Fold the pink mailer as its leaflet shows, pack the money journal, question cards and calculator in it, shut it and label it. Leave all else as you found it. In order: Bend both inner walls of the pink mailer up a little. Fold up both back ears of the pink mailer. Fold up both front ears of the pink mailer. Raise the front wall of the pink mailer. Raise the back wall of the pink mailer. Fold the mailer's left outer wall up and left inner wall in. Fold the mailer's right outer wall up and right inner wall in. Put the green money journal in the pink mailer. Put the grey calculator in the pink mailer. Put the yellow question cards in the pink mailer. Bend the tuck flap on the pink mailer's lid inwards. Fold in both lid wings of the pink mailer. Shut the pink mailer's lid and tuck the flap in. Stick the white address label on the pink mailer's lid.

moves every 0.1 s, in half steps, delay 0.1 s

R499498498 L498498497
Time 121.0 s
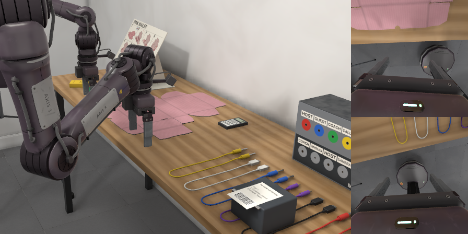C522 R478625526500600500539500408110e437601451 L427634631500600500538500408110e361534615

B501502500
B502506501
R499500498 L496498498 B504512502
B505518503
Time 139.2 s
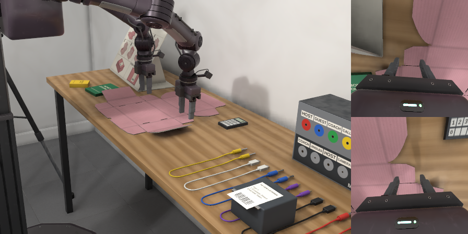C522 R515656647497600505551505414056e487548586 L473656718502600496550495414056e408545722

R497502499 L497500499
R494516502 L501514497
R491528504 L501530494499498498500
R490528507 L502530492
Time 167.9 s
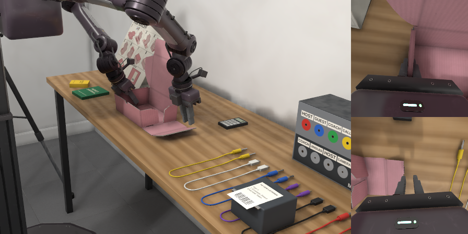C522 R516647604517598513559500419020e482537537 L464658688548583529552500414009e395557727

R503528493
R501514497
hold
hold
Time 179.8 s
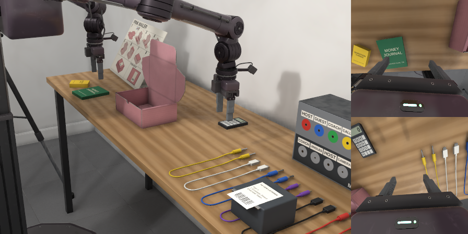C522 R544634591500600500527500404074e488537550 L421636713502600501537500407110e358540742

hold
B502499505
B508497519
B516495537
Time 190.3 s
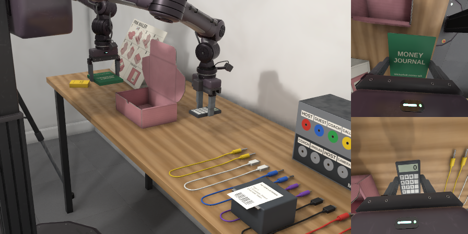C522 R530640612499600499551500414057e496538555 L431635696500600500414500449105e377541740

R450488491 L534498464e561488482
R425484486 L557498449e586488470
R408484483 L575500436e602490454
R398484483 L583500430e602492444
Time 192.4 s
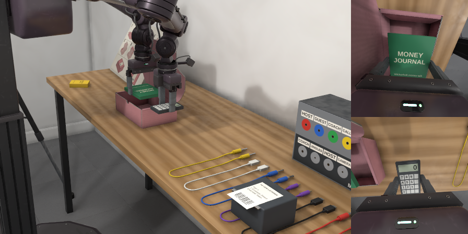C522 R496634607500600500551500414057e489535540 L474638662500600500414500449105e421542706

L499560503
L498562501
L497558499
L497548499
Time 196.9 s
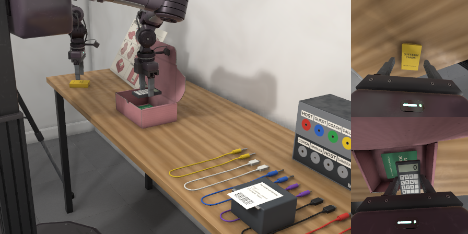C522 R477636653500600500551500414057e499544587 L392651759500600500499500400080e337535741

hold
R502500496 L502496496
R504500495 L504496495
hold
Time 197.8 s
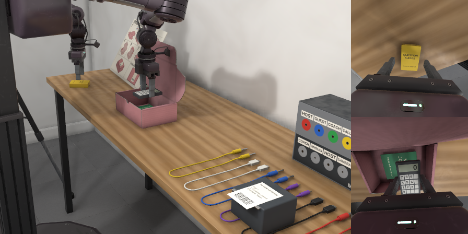C522 R479638653500600500551500414057e498544586 L393652758500600500499500400080e338535741

R507578500 L499536496
R501568497 L499530498
R498548497e490520514 L499522496
R498524497e495506511 L498510497502500499500
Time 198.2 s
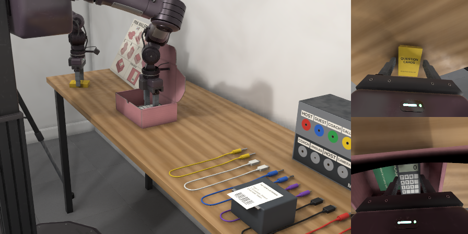C522 R481654653500600500551500414057e496552589 L393660758500600500500500400075e341539741

hold
hold
R499498498500500500511 L501498497500500500492
hold
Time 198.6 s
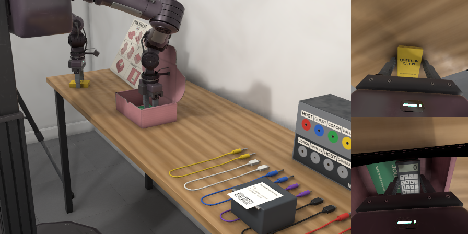C522 R481657653500600500551500414057e496552589 L392662758500600500500500400075e341539741

hold
R501498497
L499496498500500500492
hold
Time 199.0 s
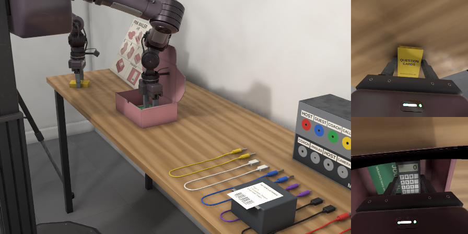C522 R481657654500600500551500414067e495552590 L393662758500600500500500400067e341539741

L501498497500500500492
hold
hold
hold
R498484497 L499472498500500500492
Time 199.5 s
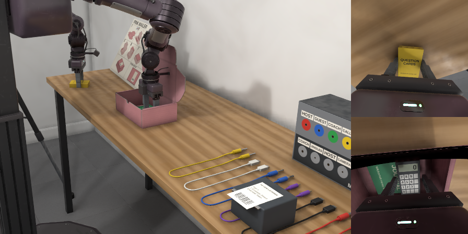C522 R481657653500600500551500414068e496552590 L392661758500600500500500400057e341539741

R495466496 L501440494
R493446493 L510408486
R489434488501498502500 L521394471
R491428484506480501500 L547420441500496500500
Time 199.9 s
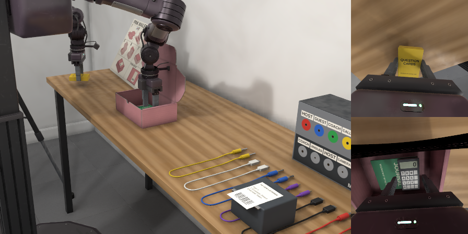C522 R480650653500600500551500414068e497550588 L393650757500600500500500400057e336535740

R498432477511460498497 L570460415501490502500e546498514
R509444464515446497500 L584484403501486502500e574506519
R516456453518436497500 L587492401500482500500
R520470440519432499500e494462392 L583496399497480499500
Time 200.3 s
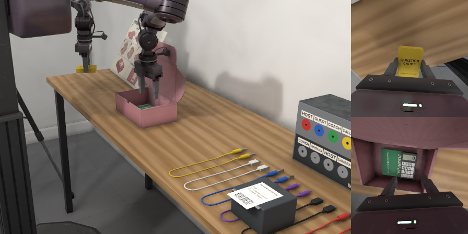C522 R480636648501600508572505430068e499542576 L407639741500600501507501400057e342533742

R522480436519432499500 L582496397499480498500
R523484435520432498500 L582494400500480500500
R523486435519432496500 L583494402500480500500
R523486435519432496500 L583496402500480500500e616520478
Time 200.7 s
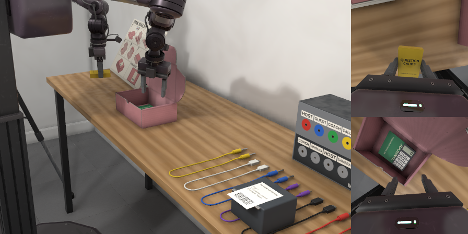C522 R484631637495598519595510470065e495535552 L423638722500600500520500402057e362538743

R523486435519432496500 L583496402500480500500
R522486434519432496500 L582494404499480498500
R521484435518430497500 L583494402499480498500e607516448
R521484435518430497500 L581496403500482500500e614500436
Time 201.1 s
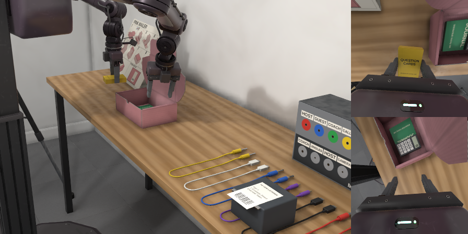C522 R489628623485594529597508521065e485531534 L441638700500600500534500406057e387543736

R520486438518436497500 L579496407502482499500e605496430
R515488448512460496500 L570494418501484497500e583500433
R511490463504484499500 L557494431499490498500
R504494481500496500500 L540496448499494498500
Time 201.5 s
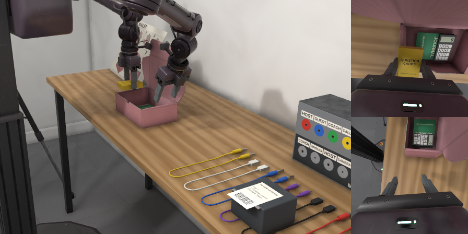C522 R495625607472591532575500566065e480529527 L461637677500600501548501413057e408543722

L525498466
L513496484
hold
hold
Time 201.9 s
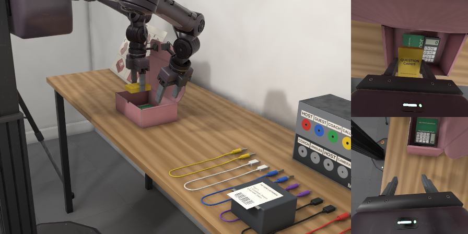C522 R496625605471590531574500567065e479529526 L468637669500600500551500414057e415544714

hold
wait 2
R494498502 L494500502
hold
hold
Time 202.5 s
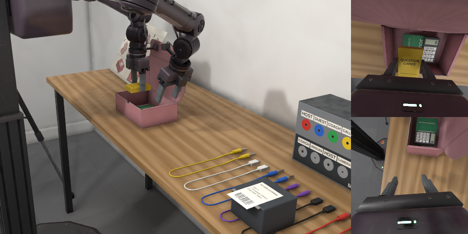C522 R495625605471590531574500567065e479529526 L468637669500600500551500414057e415544714

L497498502
hold
L498500501
L506516508
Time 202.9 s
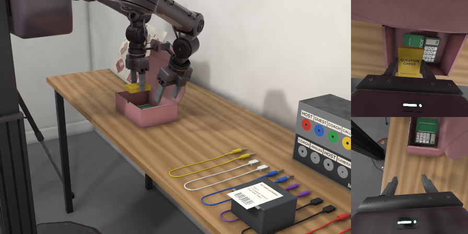C522 R495625605471591531574500567065e479529526 L468637669500600500551500414057e415544714

L513538515498500501500
L512562514
L503578505
L497570499
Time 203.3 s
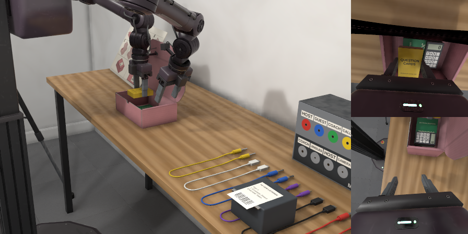C522 R495625605471591531574500567065e479529526 L470643671500600500551500414057e415548712

L496552501502500499511
L496528501
hold
hold
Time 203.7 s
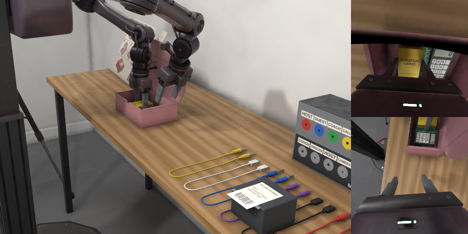C522 R495625605471591531574500567065e479529526 L470657671499600500551500414057e415554708

hold
hold
hold
hold
L496478498e505484504
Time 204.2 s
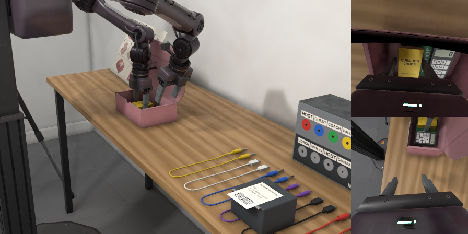C522 R495625605471590531574500567065e479529526 L470657671500600500551500414068e415554708

L493454497
L491430497
L488412496500504500460
L489404495502522499460
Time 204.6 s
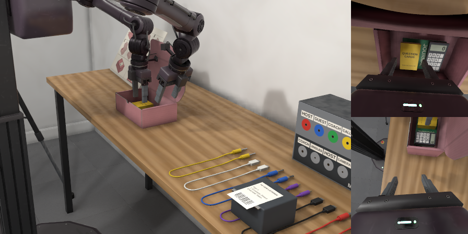C522 R495625605471590531574500567065e479529526 L469648671500600500551500414068e415550711

R499496503501500497521 L491402494504542499460e512426511
R516492520506500491500 L495402493507554500500e522394500
R537486540510498483500 L502404492509562499500e524380489
R560476563515498473500 L505404494509564499460e517376476
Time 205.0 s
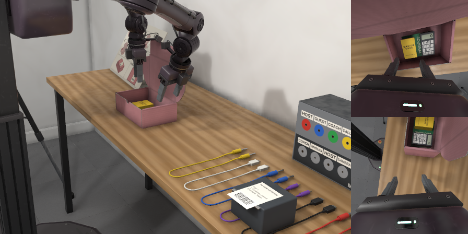C522 R498624608475591534574495567073e479529526 L468624669502600504520503402049e417533715

R577468583521500466500 L510404493507564500460e507374471
R584466593521500464500 L510404493507564500472e498396472
R584468590521500464500 L512404492506564498500e490420478
R573478581521500466500 L515406494506564498500e486432480
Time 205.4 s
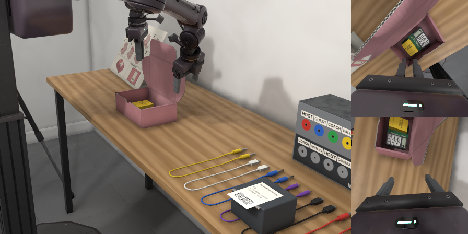C522 R515617626497588546568468565086e483529531 L471604667506599508471509405010e418507710

R559488568517500471500 L522410497508564497500e487438477
R542496551512500479500 L543430506509564499500
R527502535509500484500 L565452516507562500500
R515502519506502491500 L569478523506552498500
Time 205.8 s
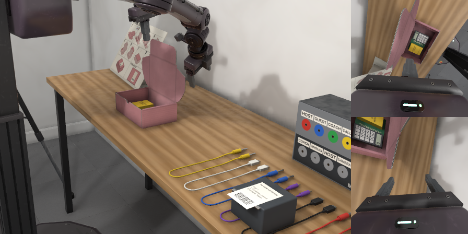C522 R527615639512582555561450561086e488530537 L477588667511599509434514426000e415494705

L560498524505540497500
L544504521503522498500
L527502515
L513500508
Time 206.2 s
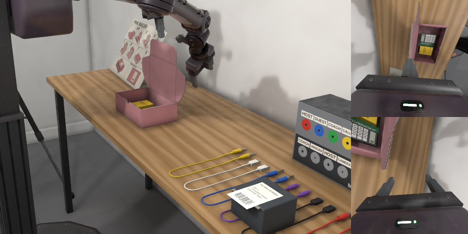C522 R529616641515581557560446560086e488531538 L492586672514599509415517450000e418493700

hold
hold
hold
hold
L492514498
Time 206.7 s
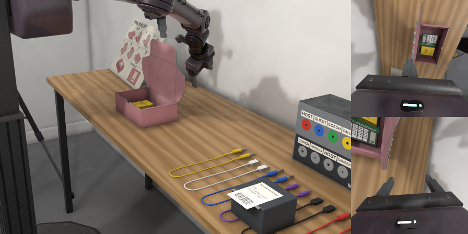C522 R529616641515581557560446560086e488531538 L493586673515598509415517450000e419494699

L489526495
L491526497
L494518499
L494510499
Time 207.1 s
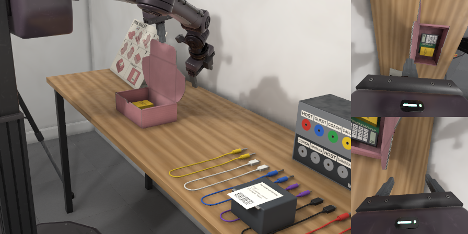C522 R529616641515581557560446560086e488531538 L492591672515598509415517450000e419496700

L491506497
L483508493
L475510488498502501500
L466516482
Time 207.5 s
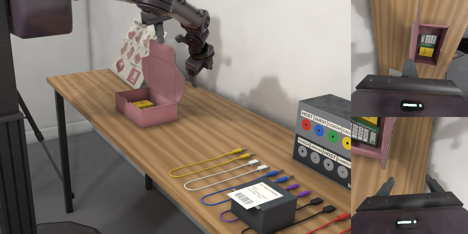C522 R529616641515580557560446560086e488531538 L490591671515598509415518450000e419496701

L462524480
L457536476
L454550476
L458562478
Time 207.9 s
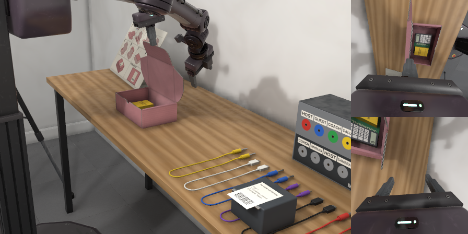C522 R528616641515580557560446560086e488531538 L482593666516598509415518450000e418496703

L469560483
L475556488
L480554492
L487548495
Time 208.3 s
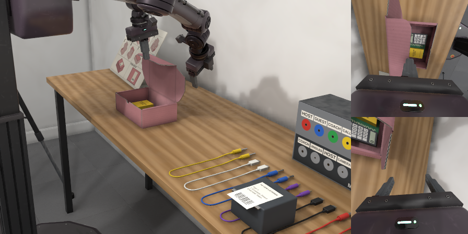C522 R529616641515581557560446560086e488531538 L476606663515599508415517450000e420502705

L494542499e513524491
L503540505e512520489
L511536509
L511528509
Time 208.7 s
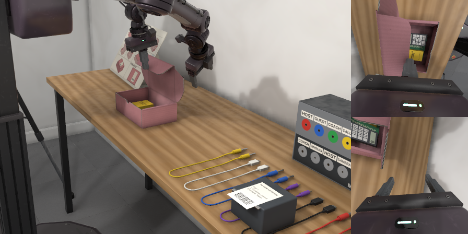C522 R529616641515580557560446560086e488531538 L476615663515599508415517450000e422507704

L507512507
L492484498
L483454493
L487428495
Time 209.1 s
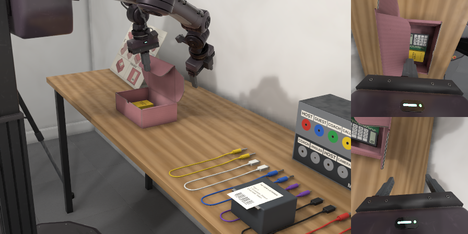C522 R529616641515581557560446560086e488531538 L478616664515599508415517450000e422509703

L496414505500500500540
L509412538500500500540e471450515
L517420571500500500540e466454521
L512446577500500500540
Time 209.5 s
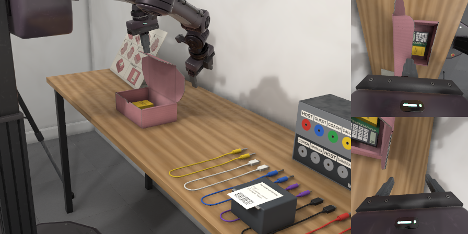C522 R529616641515580557560446560086e488531538 L477599666515598509415517450000e417499706

L501474565500500500540
L498490536500500500540
L497496509500500500540
L496498498500500500533
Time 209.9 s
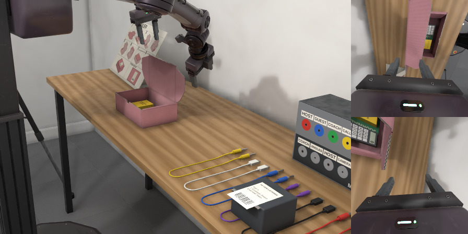C522 R529616641515581557560446560086e488531538 L479592680515599508415517450053e411495712

hold
R496498501 L497498499
hold
L497500517499502496500
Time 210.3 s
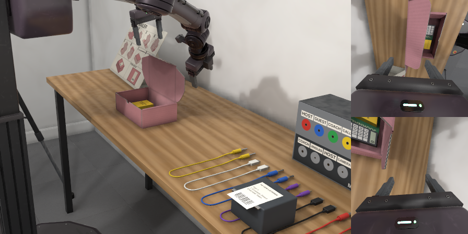C522 R529616641515580557560446560086e488531538 L479591679515599508415517450086e411495712

L498502543498506489500
L497506577496512481500
L497508609495518475500e420512577
L496512624494522470500e405520578
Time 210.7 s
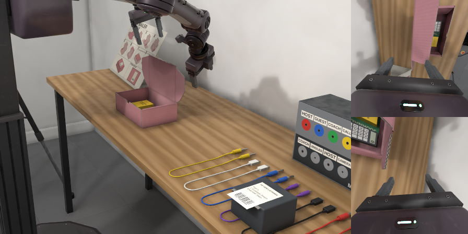C522 R529616641515580557560446560086e488531538 L480593691525597505414525456086e404496720

L498516628493524468500e402534573
R496498501 L503542603493522468500e422554559
R494498502 L510582564494522467500e448588548
R491500504 L511598526495520472500e469606536
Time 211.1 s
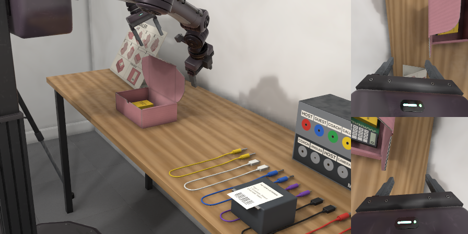C522 R529616641515581557560446560086e488531538 L481598714544590495415540467086e384503735

R490500507 L509584506497516478500e483592521
R484498509 L505552489499510484500e494558509
R474498508 L497522475e499530503
R468498503 L488502469e504510499
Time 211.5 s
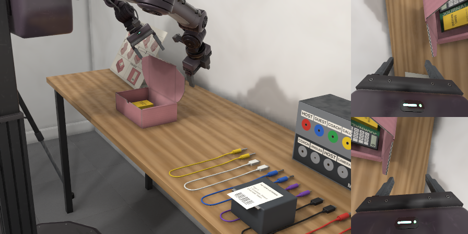C522 R526616643515581557560446560086e488531538 L483616717558581487419554476086e379521741

R465498492 L476498473
R468498486496502498500 L472498478503498501500
R466498487493506493500 L471498479509494503500
R468498493485512486500 L477498477517488507500
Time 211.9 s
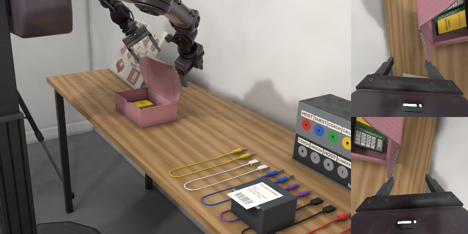C522 R519616641517582555560447560086e487531536 L478616711558581489419554476086e377521742

R468500500478520479500 L486500473528480510500
R465498509477522477500 L493498466530478508500
R461498517486516483500e535502561 L495498455521482505500e576488469
R460500520493510490500 L499500452511488502500e563498471
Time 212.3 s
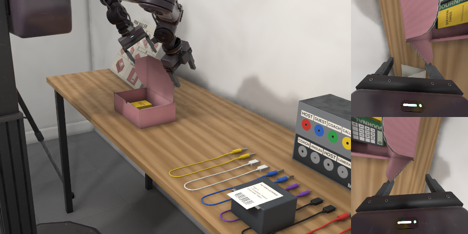C522 R514616640534585540559448561086e490531541 L474616708552585511418553477087e385518739

R459498518 L498500455e540504480
R459498521503500501500 L498500455499500498500
R462500522507498503500 L499500460493504497500
R469502522511494509500 L501502466487508495500
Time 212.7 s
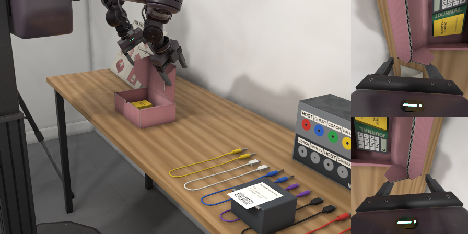C522 R505616645538585537559447561086e494532548 L474616697551584517419554477086e395518734

R476502519513488515500 L505502475481510494500
R482504513517486517485 L502504479475514493484
R482506505518484519500 L495506482474516491500
R483506500515486514500 L491506487480514492500
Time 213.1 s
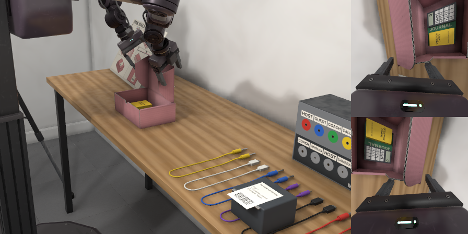C522 R501617648528584547560447560086e492532544 L475617692554584502419553476086e390521737

hold
hold
hold
hold
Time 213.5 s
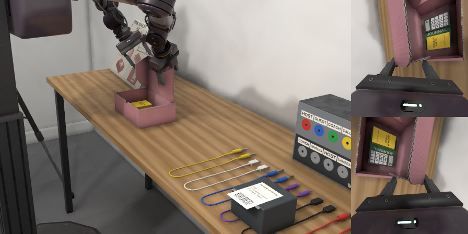C522 R499618648519582553559447561071e489533540 L474617690557582491419554476071e384523739

L497500499
hold
hold
R476502490505498504500 L479502488494504499500
R458506481511498505500 L462506477491508494500e469510512
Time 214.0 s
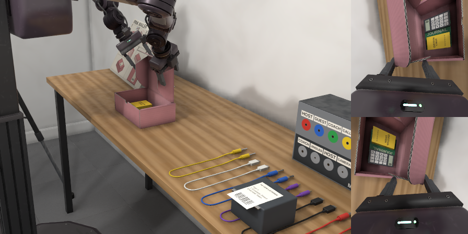C522 R499618648519582554559447560071e489533540 L474618690557582491419554476071e384523739

R454512479516498489500 L460514477504508481500
R461520483521498471500e483506483 L466520479516504467500e456560511
R467528484521500466500e485522486 L470528482518500466500e454580507
R473532482516500470500e491534497 L472532488517498471500e461580500
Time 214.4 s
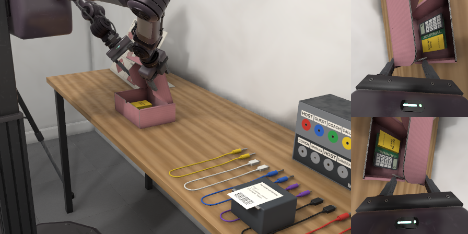C522 R490621644526572564551433554071e484533533 L467621685569571492428568483071e376529742

R474542477509502482500 L469540490511498485500e472564495
R477546474 L468548493e475556493
R480548478 L472548495e474550491
R482546481 L473544497e472544490
